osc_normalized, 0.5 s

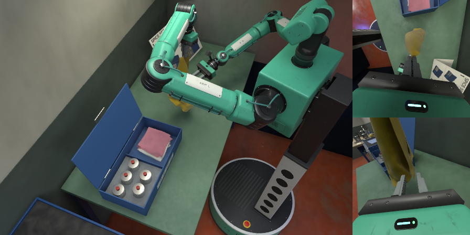R 539 48 1049, 23 93 -29, 97 -24 -1, 28. L 529 133 1286, -7 6 -100, 100 1 -7, 2. Base. Camera -140 946 2135, 41 -46 -78, -75 -66 -1

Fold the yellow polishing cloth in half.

[0.037, 0.138, -0.046, 0.006, -0.006, -0.009, 0.49, 0.000, 0.002, 0.000, 0.000, 0.000, 0.000, 1.00, 0.000, 0.000, 0.000]
